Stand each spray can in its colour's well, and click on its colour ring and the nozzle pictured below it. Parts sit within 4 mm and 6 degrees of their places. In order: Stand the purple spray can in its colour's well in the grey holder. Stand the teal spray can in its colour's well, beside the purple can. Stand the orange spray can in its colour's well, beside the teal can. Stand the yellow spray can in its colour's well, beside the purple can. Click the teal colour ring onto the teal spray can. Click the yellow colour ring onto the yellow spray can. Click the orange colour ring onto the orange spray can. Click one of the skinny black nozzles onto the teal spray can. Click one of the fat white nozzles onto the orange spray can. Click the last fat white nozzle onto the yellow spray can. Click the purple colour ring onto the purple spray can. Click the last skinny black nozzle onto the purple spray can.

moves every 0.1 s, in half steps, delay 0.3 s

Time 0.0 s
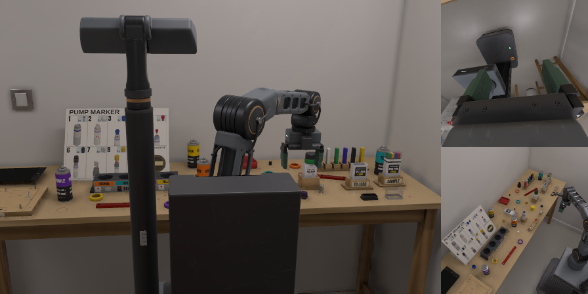C517 R563607565500600500600500509094e511553499

hold
R500496500
R500484500e500484500
R500466500e500466500
R500452500e500454500
R500444500e500454500
R500450500e500456500
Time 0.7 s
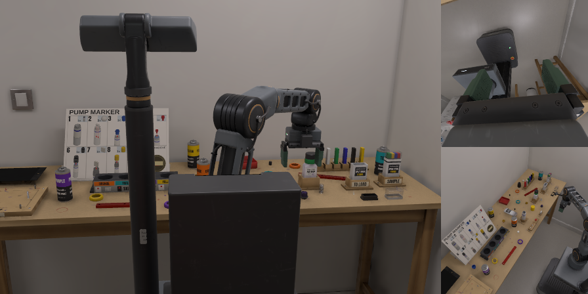C517 R563603565500600500600500509094e511550499

R500456500e500458500
R500460500e500458500
R500458500e500458500
R500460500e500458500
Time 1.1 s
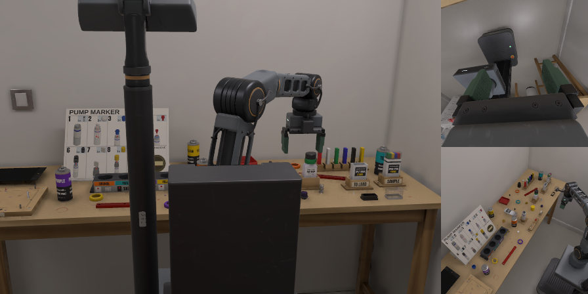C517 R563593565500600500600500509094e511541499

R500464500e500458500
R500478500e500464500
hold
hold
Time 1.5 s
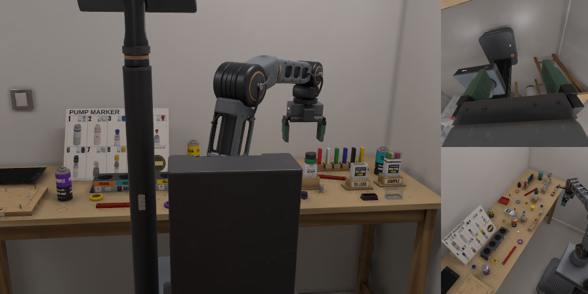C517 R563585565500600500600500509094e511534499

hold
hold
hold
B501500502
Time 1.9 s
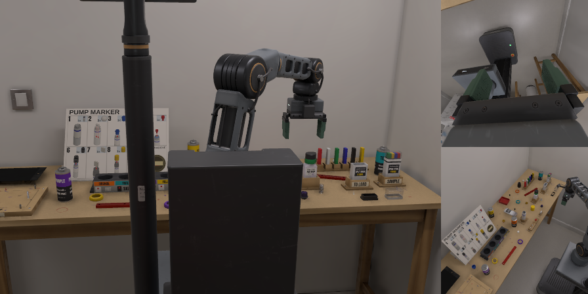C517 R563584565500600500600500509094e511530499

B503500507
B508500515
B512500524
B517501533
R499500502 B521501542
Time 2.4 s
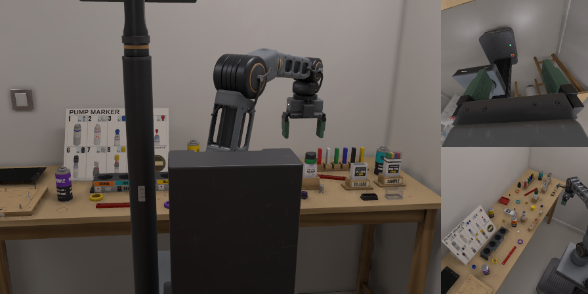C517 R562583566500600500600500509094e510530499

B525501549
B528501554
B531502561
B534502568
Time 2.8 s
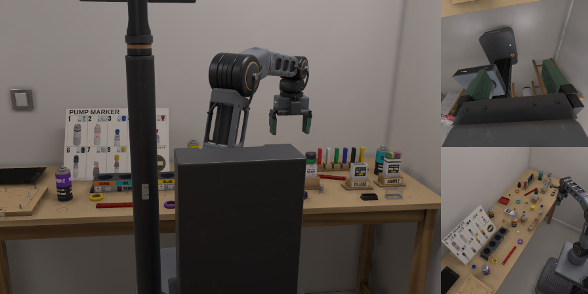C517 R552583578500600500598500518094e507530506

R496500502 B537503572
B540503575
B542503580
B542503582
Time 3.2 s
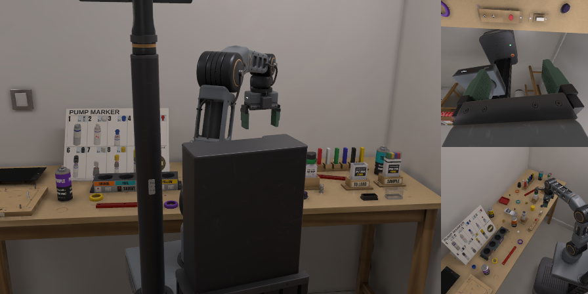C517 R530583598500600500594500535094e498530520

B543504584
B544504585
B544504584
B543504583
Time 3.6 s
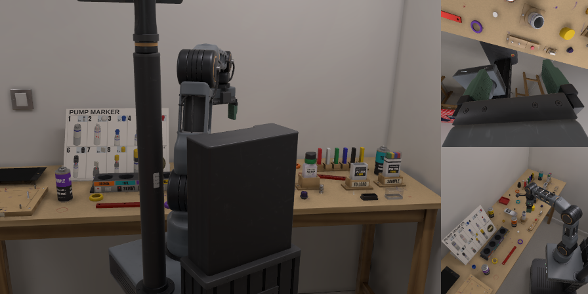C517 R496584618500600500583500556094e483530534

B543504582
B541503577
B539503574
B537503572
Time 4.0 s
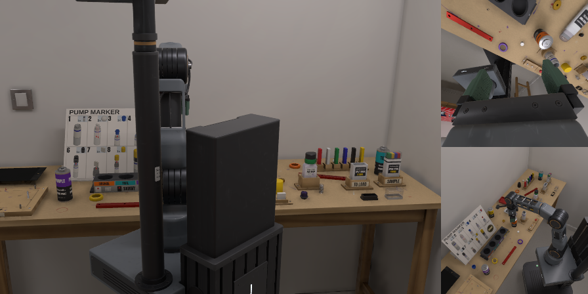C517 R454583630500600500566500575094e463530546

B535503568
B532503560
B528502554
B524502546
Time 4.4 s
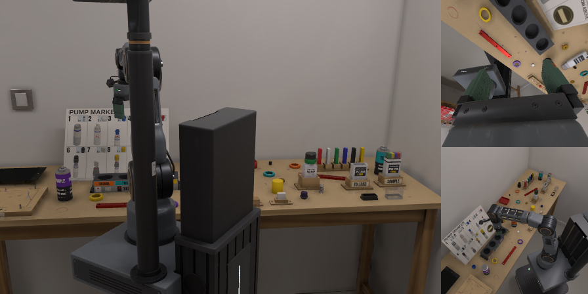C517 R416583632500600500548500588094e444530552

R503498500 B521502538
B517501533
R502500501 B512501524
B508501516
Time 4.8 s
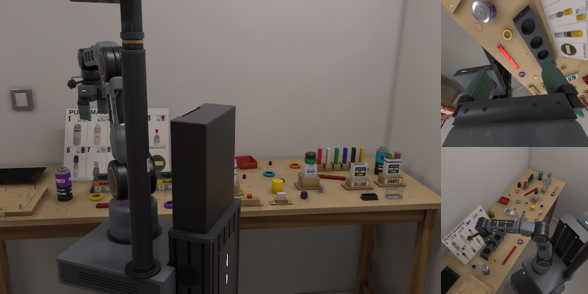C517 R388583628500600500533500594094e429530553

B504501509
hold
R502500501
hold
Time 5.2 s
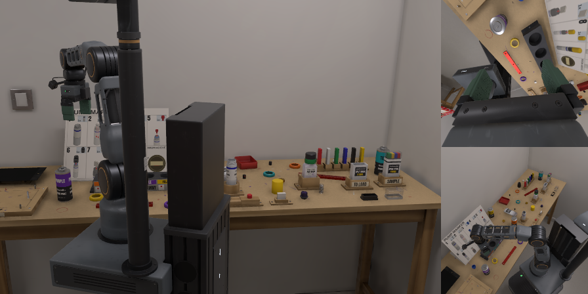C517 R376583625500600500526500597094e422530553

hold
hold
hold
hold
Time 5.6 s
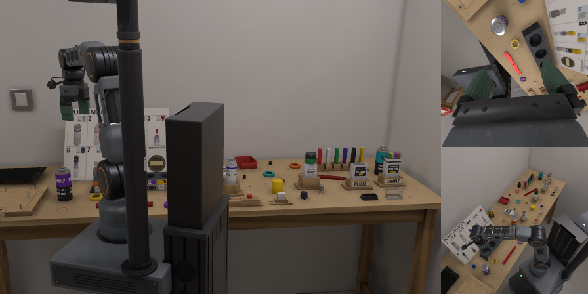C517 R376583625500600500525500597094e421530553

R495508496500516500472 B500500500
R488516493500530500500
R485518490500536500500
R486518492500536500500
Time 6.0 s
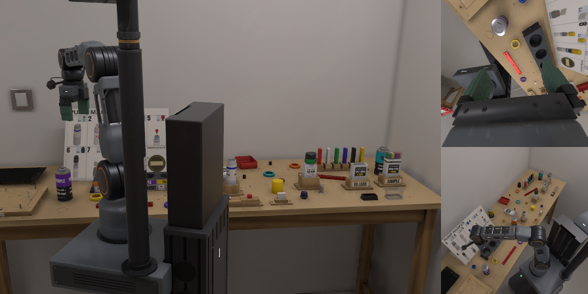C517 R376583625500600500525500597094e421530553

R486518492500538500500
R486520492500538500500
R486520492500536500500
R486518492500536500500
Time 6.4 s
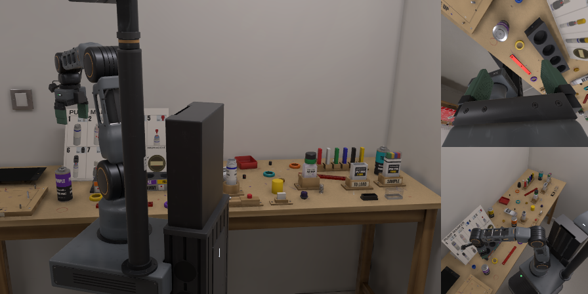C517 R373587623500600500550499586081e420530553

R487518490500536500500
R488518493499538502500
R488518493499538502500
R489518494500536500500
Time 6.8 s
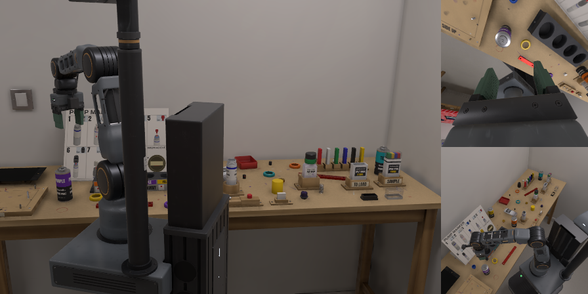C517 R370592621501600500572499569066e420530553

R491518493500536500500
R492518494500536500500
R491518495500536500500
R491518495500536500500
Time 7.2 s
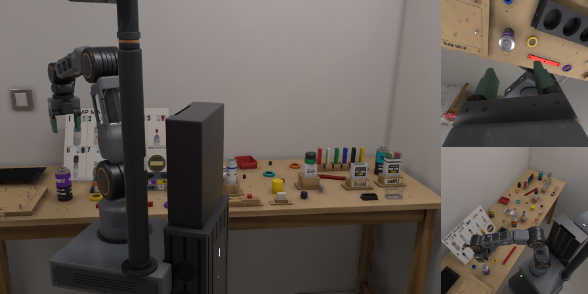C517 R367595619500600500588500548066e419530554

R491522493500536500500
R491530493500532500500
R488552493500520500500
R486570492
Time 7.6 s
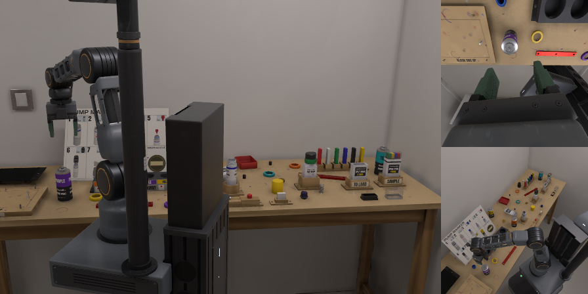C517 R366599618500600500597500523066e418530554

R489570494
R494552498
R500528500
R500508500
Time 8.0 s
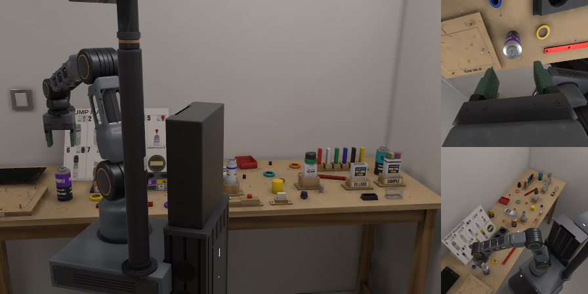C517 R363609617500600500599500510066e415531556

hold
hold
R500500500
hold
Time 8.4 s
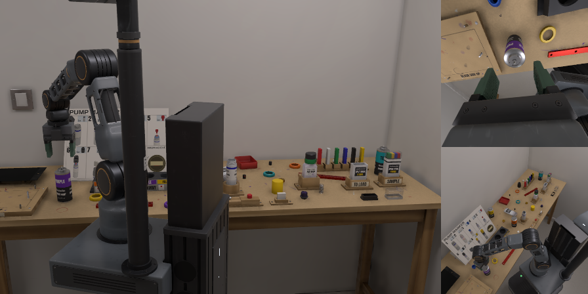C517 R363616616500600500599500511066e414532558

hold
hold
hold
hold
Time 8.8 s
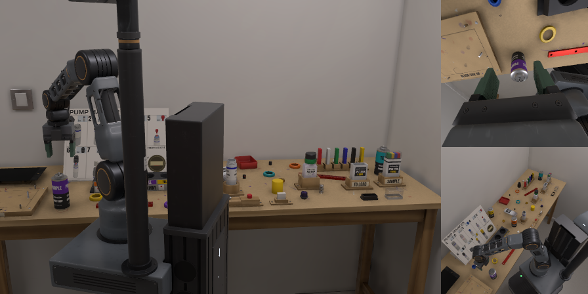C517 R363616616500600500599500511066e414532558

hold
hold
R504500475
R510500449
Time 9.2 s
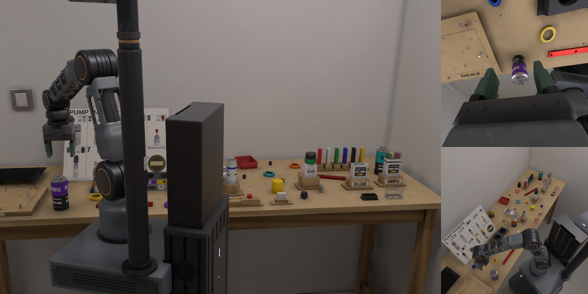C517 R363616616500600500599500511066e414532558

R512498430
R511500425
R511500435
R510500449
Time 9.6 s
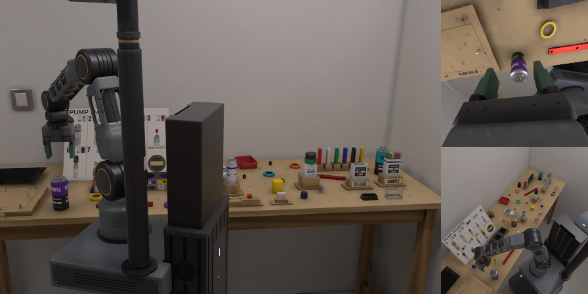C517 R364616611500600500599500511066e416531555

R504500472
hold
hold
hold
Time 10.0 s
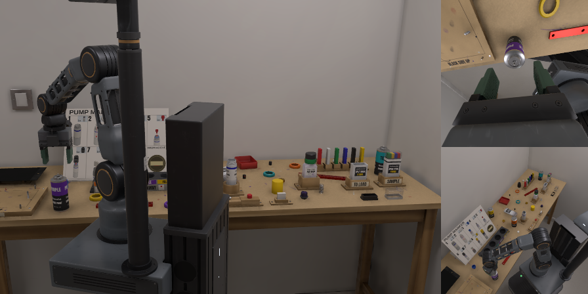C517 R366616598500600500599500511066e422529547

R499520502
R499540502
R498556503
R499562502
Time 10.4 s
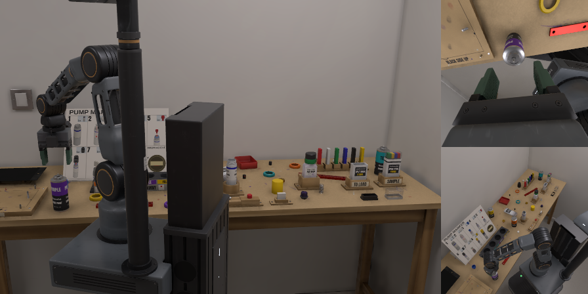C517 R366616597500600500599500511066e422528546

R500562500
R500558500
R500548500
R500540500
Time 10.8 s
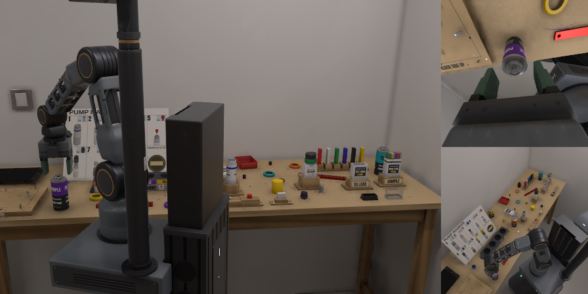C517 R366627597500600500599500511066e418530550

R500522500
hold
hold
R500500500500502500479
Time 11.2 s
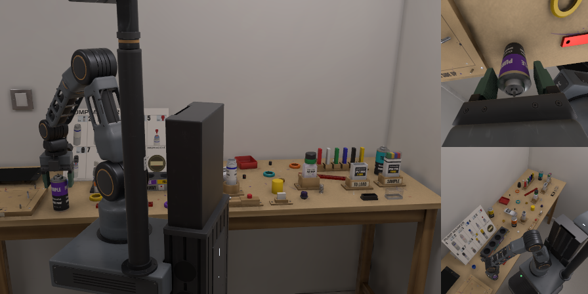C517 R365638597500600500599500511066e413532555

hold
hold
hold
hold
hold
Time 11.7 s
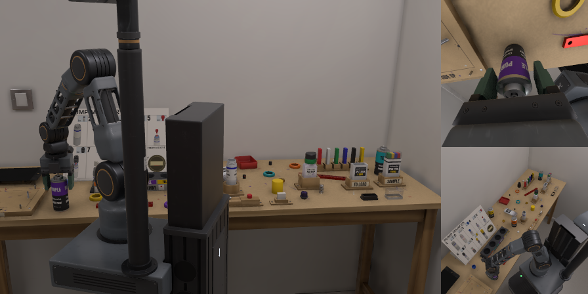C517 R366639597500600500599500510065e412532555

hold
hold
R502470501500500500490
R505440504
R520418516
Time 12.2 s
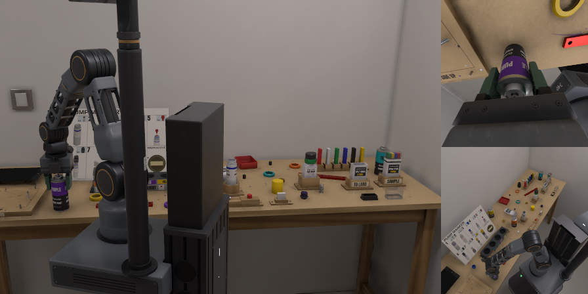C517 R366639597500600500599500510051e412532555

R539416531
R564438551
R580468563500498500500
R589490571
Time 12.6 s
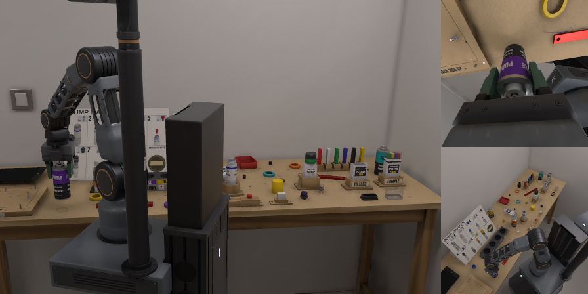C517 R370624600500600500599500510051e420529549

R593498573
R594502572
R591502572
R593502573
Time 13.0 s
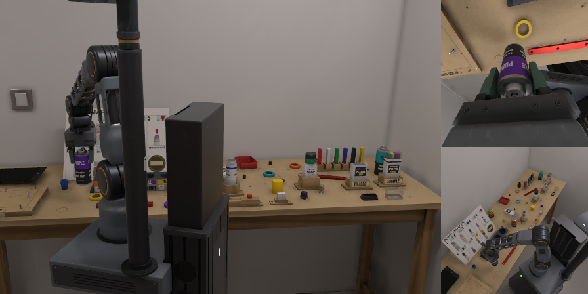C517 R385620612500600499599500511051e424529549

R593500573
R594502572
R592502570
R588502569
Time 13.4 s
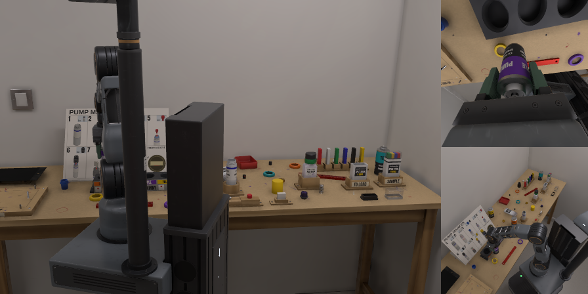C517 R404620627500600499599500511051e425530555

R579502562
R564502551
R549500538502500501500
R527500521
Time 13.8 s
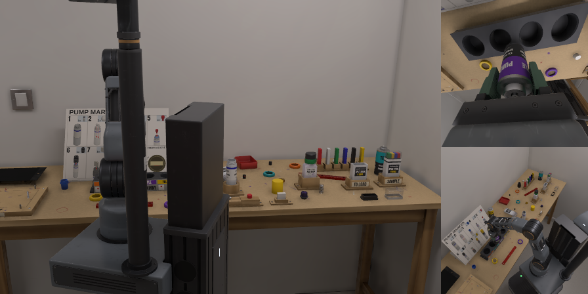C517 R423620641500600499599500511051e428532565

hold
hold
hold
hold
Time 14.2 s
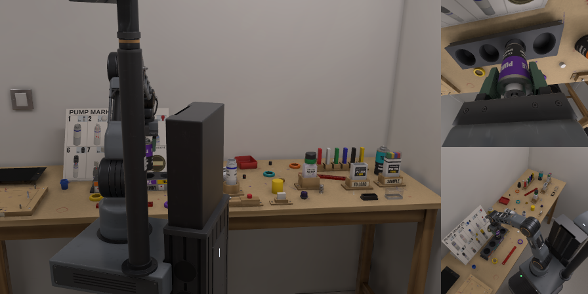C517 R431621648499600500599501511051e431535571

R501514498
R504530495
R504536495
R501530498
R500532500
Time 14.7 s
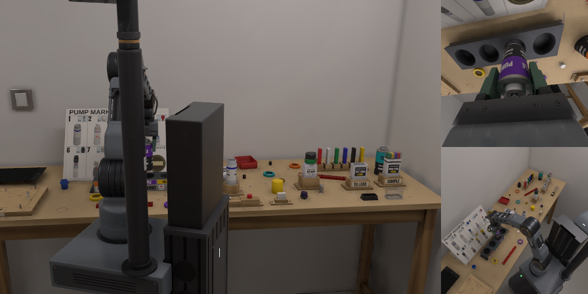C517 R431622648499600500599501511051e431535572

R500536500
R500540500
R500536500
R500522500
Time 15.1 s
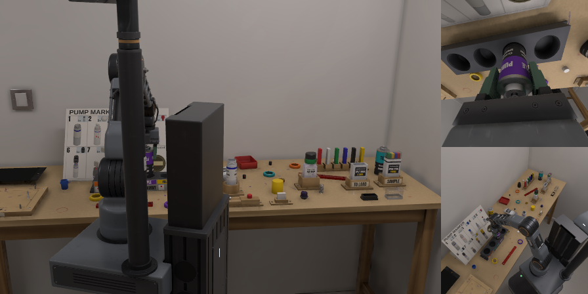C517 R432629647499600500599501511051e431536574

R500506500
hold
hold
R500500500501500498511
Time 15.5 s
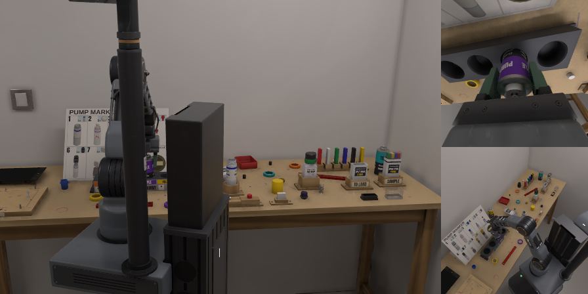C517 R432637647499600500599501511051e431538578

hold
R498500499500500500500
hold
hold
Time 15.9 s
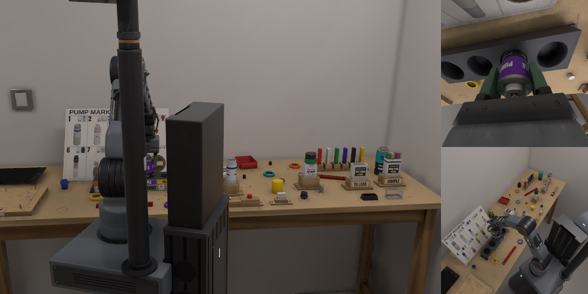C517 R432637647500600500599500511051e431538578

hold
hold
hold
R502472501
